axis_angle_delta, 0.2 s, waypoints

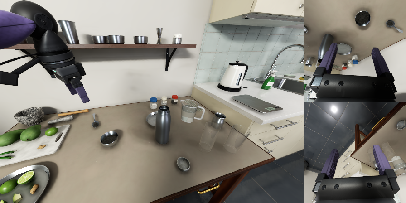R 321 -232 358, 0 0 -100, 0 100 0, 68. L 266 390 349, 15 5 -99, 11 99 7, 68. Camera 130 46 482, 76 44 -48, 50 -87 0

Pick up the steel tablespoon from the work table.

right position: 0.0 0.0 0.0; rotation: -0.56 -0.80 -0.19 0.1
left position: -1.2 11.1 -4.5; rotation: 0.61 -0.25 -0.75 22.6
